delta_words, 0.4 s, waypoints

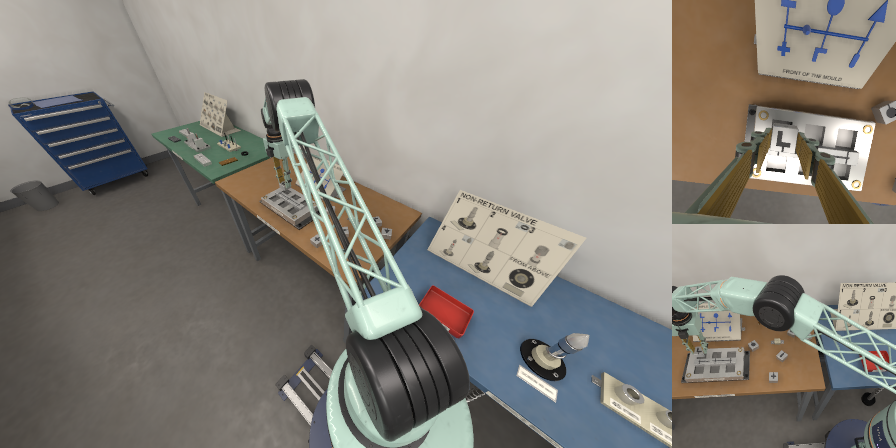R -287 694 1082, 1 100 -2, 75 -2 -67, 47. Camera 819, 0 69 73, 100 0 0

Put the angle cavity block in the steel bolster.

R left 4 down 11 away 5 tipaway 1 tipleft 1 close 10
